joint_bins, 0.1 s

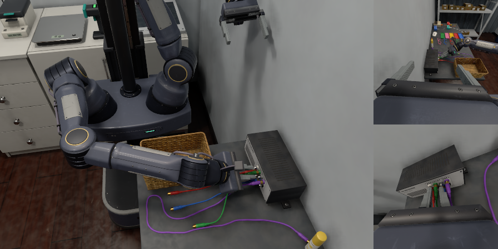R joints -12 94 69 53 136 -46 -32, 475 347 853, -19 83 -52, 94 -1 -35, 18. L joints 70 -42 -29 119 47 88 73, 156 400 1123, 90 2 -43, -1 -100 -7, 110. Torso joints 425. Camera 900 77 1571, -67 12 -73, 17 98 0

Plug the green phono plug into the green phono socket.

130 122 130 131 129 124 131 115 128 128 128 128 128 128 128 255 128
